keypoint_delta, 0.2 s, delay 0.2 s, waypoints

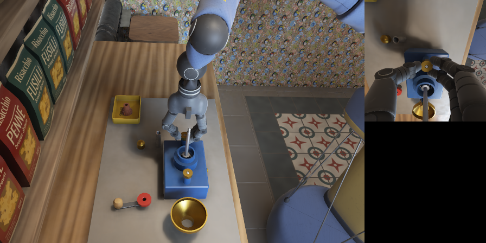R 55 712 628, 0 100 0, 100 0 3, 14, tips 0 -19 175, 15 19 177, -15 16 176. Camera 843, 5 72 69, 100 -7 0

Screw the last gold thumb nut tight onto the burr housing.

R502500502518500515482500485t500528486i500478491m500483492
